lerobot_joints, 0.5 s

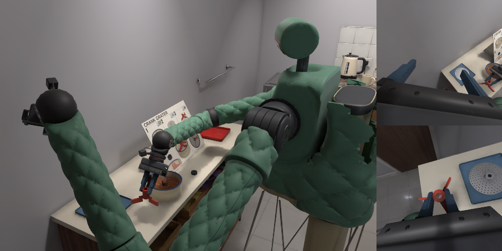R joints 65 5 -85 109 -117 61 6, 501 371 125, -6 62 -78, 100 9 0, 27. L joints 2 59 49 118 -92 88 -33, 568 671 496, 80 -31 -51, -52 -78 -35, 110. Torso joints 722. Camera -222 1087 834, 54 -75 -39, -81 -58 0
{"right_j1.pos": 64.7, "right_j2.pos": 5.5, "right_j3.pos": -85.4, "right_j4.pos": 108.9, "right_j5.pos": -117.3, "right_j6.pos": 60.8, "right_j7.pos": 5.7, "right_grip.pos": 24, "left_j1.pos": 2.1, "left_j2.pos": 59.2, "left_j3.pos": 48.8, "left_j4.pos": 117.6, "left_j5.pos": -91.8, "left_j6.pos": 87.6, "left_j7.pos": -32.8, "left_grip.pos": 100, "t1.pos": 722.1}

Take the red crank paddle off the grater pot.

{"right_j1.pos": 60.5, "right_j2.pos": 4.9, "right_j3.pos": -88.7, "right_j4.pos": 104.9, "right_j5.pos": -121.1, "right_j6.pos": 56.6, "right_j7.pos": 2.7, "right_grip.pos": 13, "left_j1.pos": 2.1, "left_j2.pos": 59.2, "left_j3.pos": 48.8, "left_j4.pos": 117.7, "left_j5.pos": -91.8, "left_j6.pos": 87.5, "left_j7.pos": -32.8, "left_grip.pos": 100, "t1.pos": 722.1}
